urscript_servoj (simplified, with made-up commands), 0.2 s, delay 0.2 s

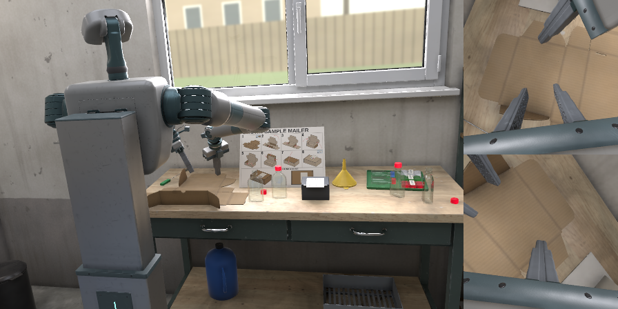R joints 72 23 -93 76 60 -61 16, 768 -106 59, 36 9 -93, 67 -72 18, 0. L joints 71 19 -83 65 86 -64 -24, 743 31 86, 7 -37 -93, -92 -38 8, 54. Torso joints 879. Base. Camera -1142 -631 690, 94 22 -26, 20 -98 -8
right: servoj([1.2573, 0.4059, -1.6180, 1.3284, 1.0450, -1.0575, 0.2813])
right: rq_move(255)
left: servoj([1.2369, 0.3231, -1.4530, 1.1289, 1.5049, -1.1208, -0.4243])
left: rq_move(147)
set_torso([0.879])
set_base([0.000, 0.000, 0.0000])

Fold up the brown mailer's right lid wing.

right: servoj([1.2254, 0.4219, -1.5438, 1.3419, 0.9906, -1.2217, 0.8413])
left: servoj([1.1737, 0.2415, -1.4658, 0.9316, 1.5737, -1.1093, -0.9588])
set_base([0.000, 0.000, 0.0001])
